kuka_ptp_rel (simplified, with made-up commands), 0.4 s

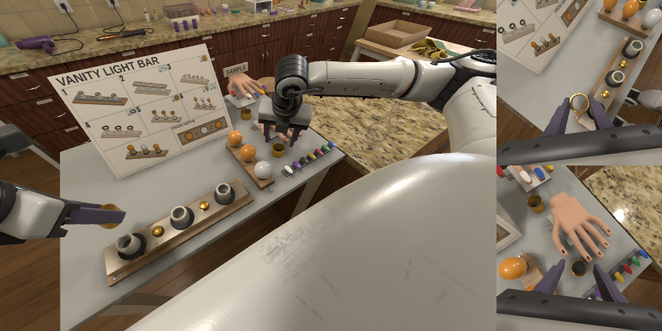R joints 82 68 -86 120 -113 91 98, 443 -357 922, 23 -24 -94, -72 -70 0, 70. L joints 79 52 -73 126 -99 82 24, 423 131 974, 24 -26 -93, -74 -67 0, 44. Torso joints 369. Base. Head -32 52. Camera 134 -40 1331, 53 -33 -78, -53 -85 0

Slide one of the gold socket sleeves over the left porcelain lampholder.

R: PTP_REL {A1 -0.10, A2 -0.04, A3 -0.07, A4 -0.08, A5 -0.11, A6 -0.12, A7 0.01}
L: PTP_REL {A1 -0.63, A2 3.88, A3 -0.21, A4 8.24, A5 1.74, A6 -2.13, A7 -2.77}
L: GRIP(38.8)
SET_torso({t1 0.9})
